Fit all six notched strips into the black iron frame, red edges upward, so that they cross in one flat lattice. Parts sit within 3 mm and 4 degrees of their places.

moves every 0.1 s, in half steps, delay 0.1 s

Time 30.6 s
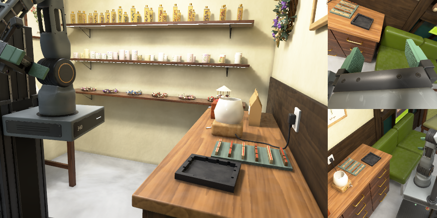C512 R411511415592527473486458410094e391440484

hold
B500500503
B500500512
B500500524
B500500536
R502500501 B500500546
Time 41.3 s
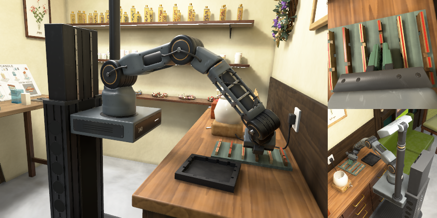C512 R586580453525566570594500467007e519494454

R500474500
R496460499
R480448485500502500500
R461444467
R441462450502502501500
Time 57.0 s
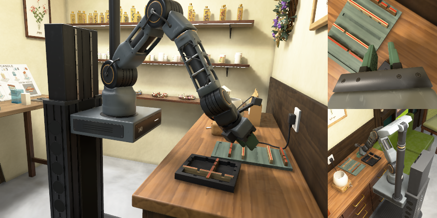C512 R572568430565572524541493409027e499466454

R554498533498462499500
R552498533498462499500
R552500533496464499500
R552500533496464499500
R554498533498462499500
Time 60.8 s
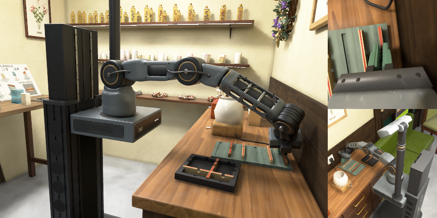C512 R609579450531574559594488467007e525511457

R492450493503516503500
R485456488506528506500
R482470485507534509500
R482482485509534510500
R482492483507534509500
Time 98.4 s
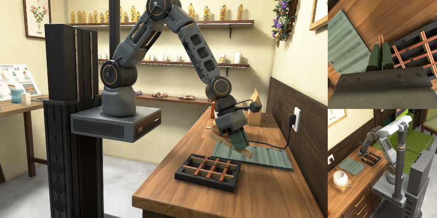C512 R561568423540587470435504424007e498458466

R461500478486476485500
R459502473482476483500
R458512475482476483500
R463524479487480489500
R477528488493490495500
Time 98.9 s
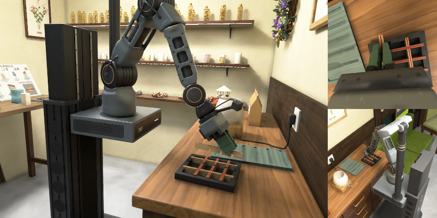C512 R551569418558576472455502411007e492457460

R491524497498496499500
R498514499
hold
hold
hold
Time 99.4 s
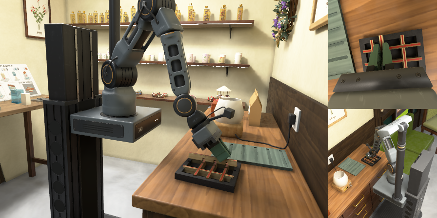C512 R547574416561574473460500408007e492460455

R500502500
R498506499499500502500
R498510499
R500510500501500503500
R500510500
R500510500
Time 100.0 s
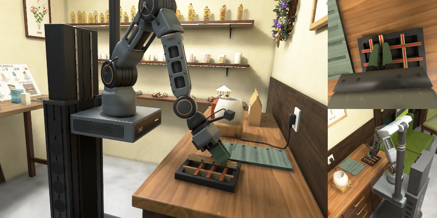C512 R547576416560575473460499408007e493461455

R500510500
R500512500
R500512500
R500512500
R500510500
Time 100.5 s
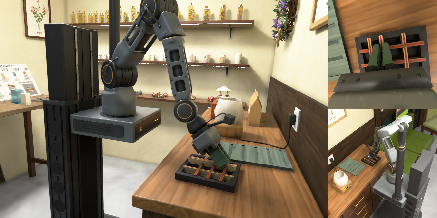C512 R547579416560575473460500408007e495463453

R500510500
R500508500
hold
hold
R500504500500500500510
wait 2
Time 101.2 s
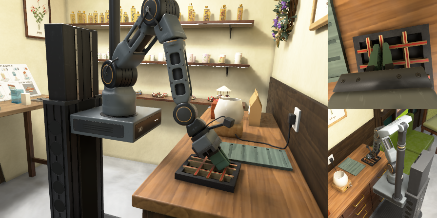C512 R547581416560575473460499408007e496465452

hold
hold
hold
R500496500
R500494500
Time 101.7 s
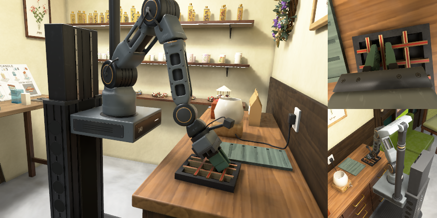C512 R547581416560575473460500408017e496465452

R500486500
R498470499
R493450502500500500540
R480428510500500500540
R464418517500500500540
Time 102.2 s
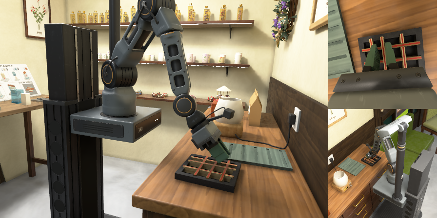C512 R546572416560575473460499408017e492460455

R452418522500500500540
R451430519500500500536
R463450515
R480472510
R492490504
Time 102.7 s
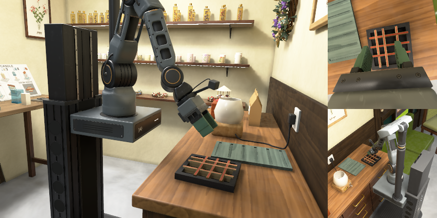C512 R535554421560575473460499408056e476446469

R498498499
hold
hold
hold
hold
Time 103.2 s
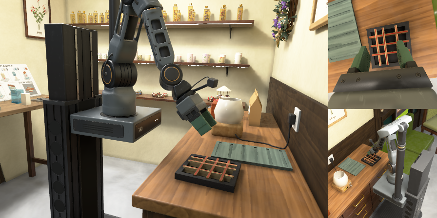C512 R535554421560575473460499408060e475445471

hold
hold
hold
hold
hold
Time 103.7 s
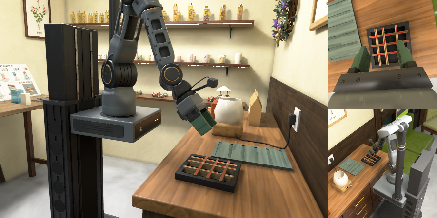C512 R535554421560575473460499408060e475445470

done
